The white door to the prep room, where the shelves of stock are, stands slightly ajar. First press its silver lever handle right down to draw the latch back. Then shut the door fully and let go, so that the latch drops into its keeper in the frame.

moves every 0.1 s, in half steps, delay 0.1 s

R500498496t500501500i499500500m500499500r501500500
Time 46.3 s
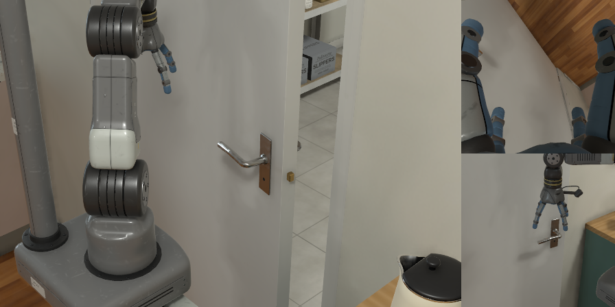C531 R454683628499600500432500573126t500427623i572500623m500572623r428500623e451628560

R504502496502498496500t500512500i488500500m500488500r512500500
R508508496504498490500
R514518491503496482500t500510499i490500499m500490499r510500499
R520530489505492472500t500507499i490500499m500490499r510500499
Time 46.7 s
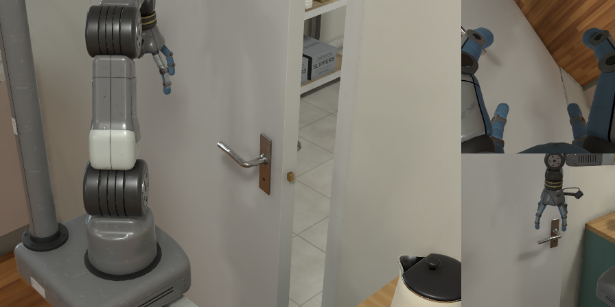C531 R455685628505600501431502573110t500438624i561500624m500561624r439500624e451627559

R525540487508488462500t500506500i489500500m500489500r511500500
R529546485510488456500t500505500i489500500m500489500r511500500
R531548485510488454500t500506500i495500500m500495500r505500500
R533550486508488454500t500507500i496500500m500496500r504500500
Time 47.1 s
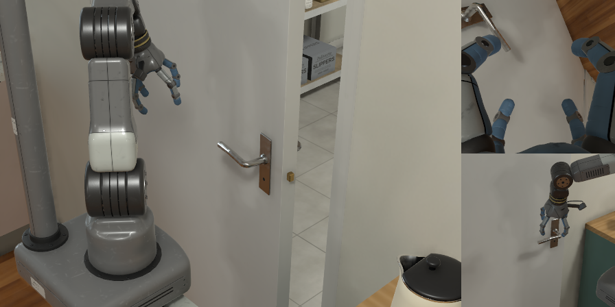C531 R462694626534594508429520567091t500446623i550500623m500550623r450500623e449626554

R533550486508486454500t500501500
R533552484510486454500t500505501i484500499m500484499r516500499
R533552484510486454500t500503500i499500500m500499500r501500500
R533550486510488454500t500505500i495500500m500495500r505500500
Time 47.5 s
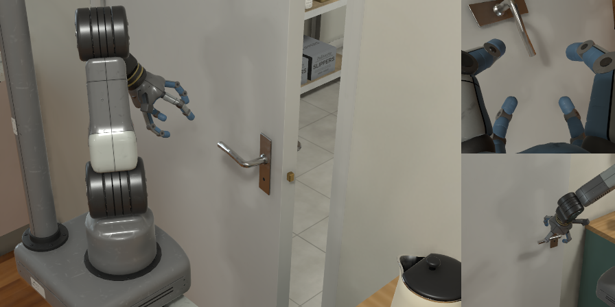C531 R470706623563576519433540562077t500451624i542500623m500542623r458500623e446626554

R531550487510488454500t500501499i506500500m500506500r494500500
R533552486510486454500
R533550486510486456500
R532548489510488459500
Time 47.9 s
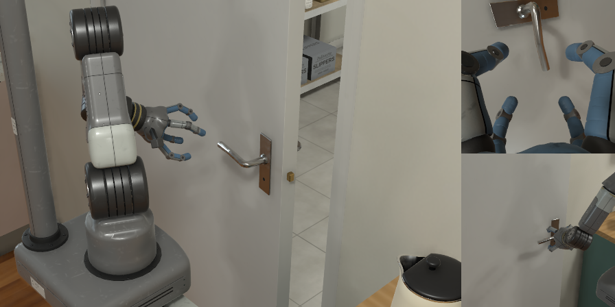C531 R478717620582548530444558559079t500453623i545500623m500545623r455500623e442630565

R528542491508490464500
R524536491509490468500
R518528491507492476500
R512518493503496486500
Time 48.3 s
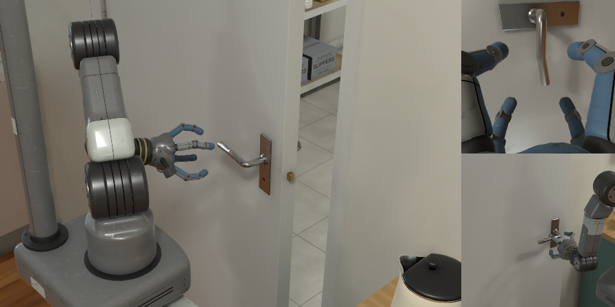C531 R484726619589523540457568559080t500453623i546500623m500546623r454500623e437644583

R506508494502498492500
hold
hold
hold
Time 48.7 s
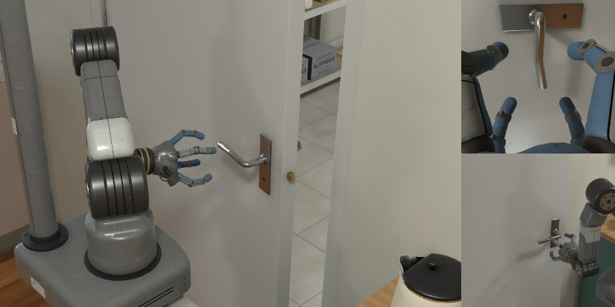C531 R485728618589517541459570559080t500453623i546500623m500546623r454500623e436649588

hold
R502496498
R504496496
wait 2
R502498498t500501500i499500500m500499500r501500500
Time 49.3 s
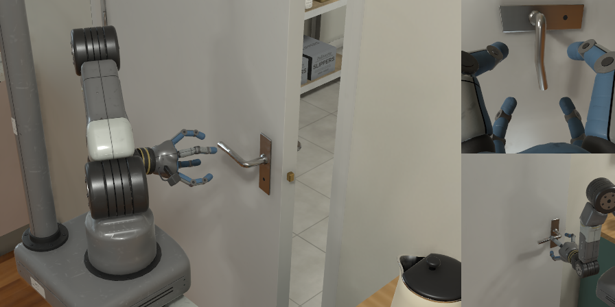C531 R485727618589517541459570559080t500453623i546500623m500546623r454500623e436649588

R514502505t500504500i495500500m500495500r505500500
R529506515t500509500i487500499m500487499r513500499
R547512524t500504500i494500500m500494500r506500500
R563514531t500512498i484500497m500484497r516500497
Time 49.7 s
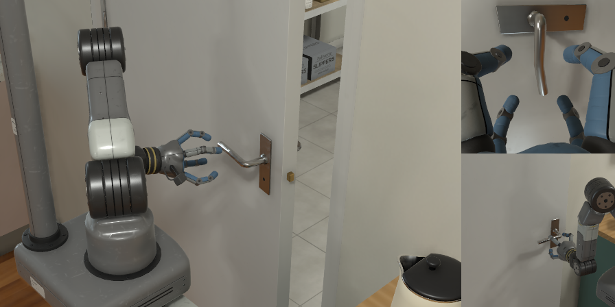C531 R490729621589517541459570559067t500459623i539500623m500539623r461500623e439650590

R570514533t500500501i502500501m500502501r498500501
R565512529t500499501i501500501m500501501r499500501
R553510522494500496500t500498501i505500501m500505501r495500501
R539508514488500491500i499500500m500499500r501500500
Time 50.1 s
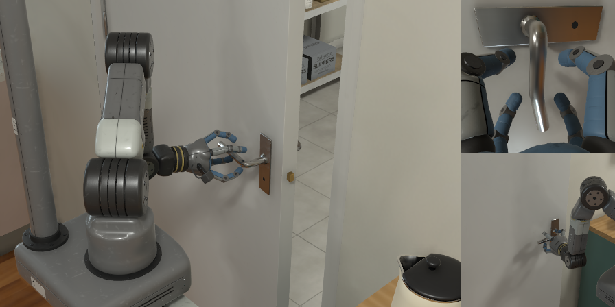C531 R504732628590517541460570559062t500461623i537500623m500537623r463500623e452654594

R522508507479500485500t500506499i492500499m500492499r508500499
R510508502471500481500t500505500i496500500m500496500r504500500
R504506498469500479500t500506499i492500498m500492498r508500498
R502506496469500479500t500514496i481500494m500481494r519500494
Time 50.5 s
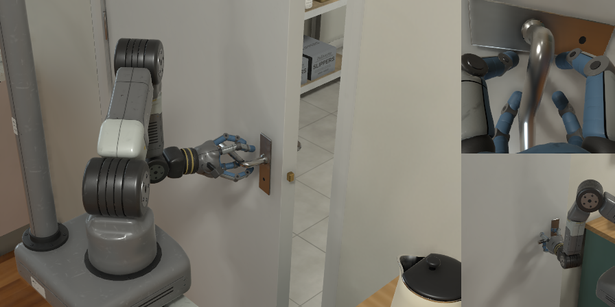C531 R509735630592514538469584544053t500466623i532500623m500532623r468500623e456658596

R502508496469500481500t500500501i502500501m500502501r498500501
R502510494469500481500t500496501i507500502m500507502r493500502
R504514490467500479500r488500503
R504516492467500477500r493500502
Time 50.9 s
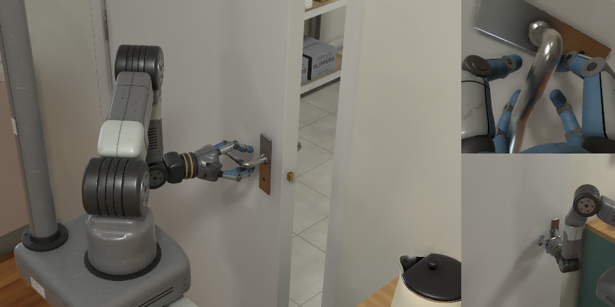C531 R509736629593509535482596523049t500468623i530500623m500530623r469500623e456663598

R504516492467500479500r495500501
R504514490467500479500r498500500
R505514488467500477500
R507514486467500477500r501500499
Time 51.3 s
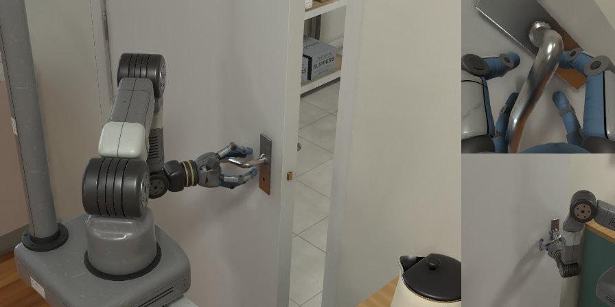C531 R510739628594503534497600499053t500466623i533500623m500533623r463500624e456668601

R507512488469500479500r502500500
R505510488475500483500r503500500
R504508490484500491500r504500500
Rr505500500
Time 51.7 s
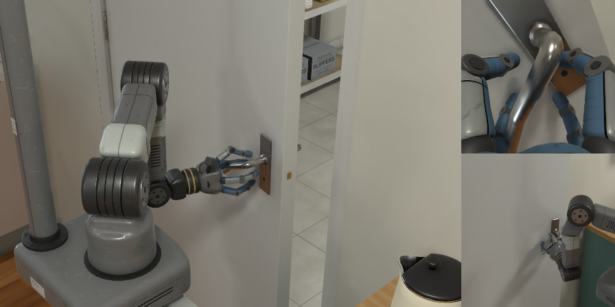C531 R511741626594497534510598481053t500466623i533500623m500533623r463500623e457673602

hold
Rr505500499
hold
R506506490
R505510488r504500500
R507510488
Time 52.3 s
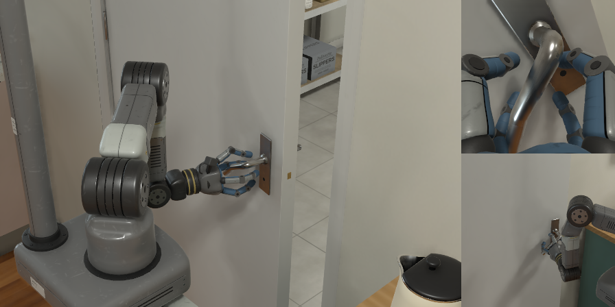C531 R511741626594498534510597479053t500466623i533500623m500533623r466500623e458674603

R507510488
R507512486
R507512486
R500496496500500500500
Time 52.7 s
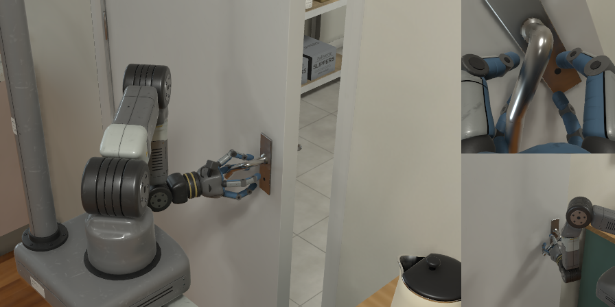C531 R512743625594497534510597480053t500466623i533500623m500533623r466500623e458675603

R500496496498500498500
hold
hold
hold
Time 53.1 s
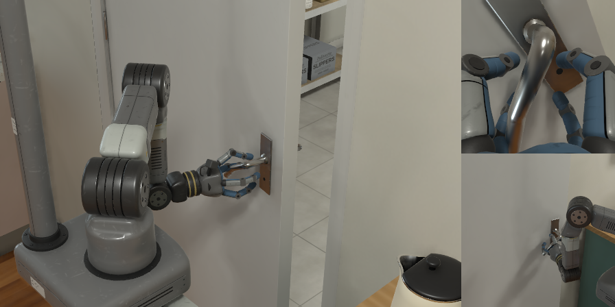C531 R511742626594498534509598480053t500466623i533500623m500533623r466500623e458675603

Rr505500500
R506502492496498496500
R516506495
R528508499496496498500
R542506510498494498500r505500500
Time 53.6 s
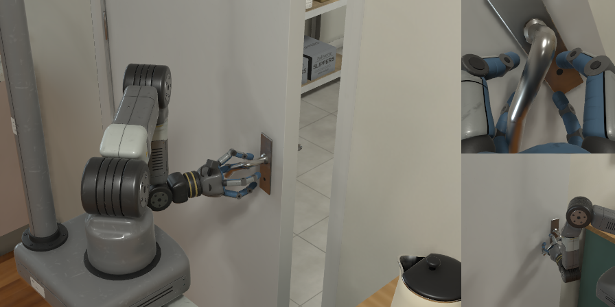C531 R512742626594497534511597480053t500466623i533500623m500533623r467500623e459675603

R557504519498492498500
R563504525498492498500
R565504529498492498500
R563504531496490498500r506500500
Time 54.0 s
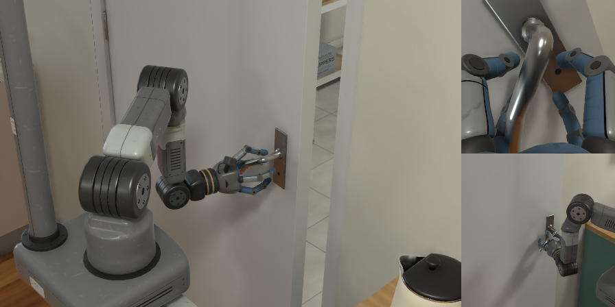C531 R522743632592497539511597481053t500466623i533500623m500533623r466500623e468676601

R561504529496490496500
R557504525498490496500
R551504522498490498500r507500500
R539504514496492498500
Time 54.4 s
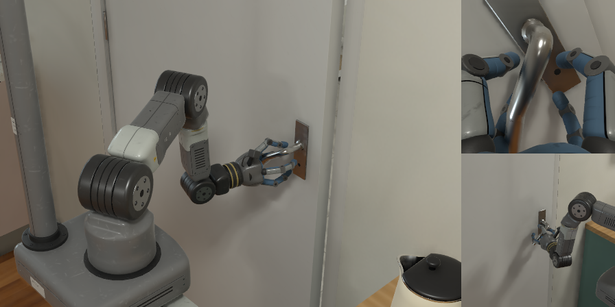C531 R534743641589496545513597482053t500466623i533500623m500533623r465500624e477678598

R526504505
Rr508500499
hold
R505504488r509500499
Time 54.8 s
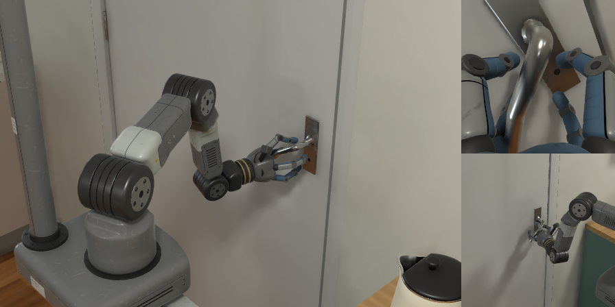C531 R539743645588497547514597482053t500466623i533500623m500533623r465500624e480679597

hold
R508504490
R512504491498498498500
R514504495498496498500
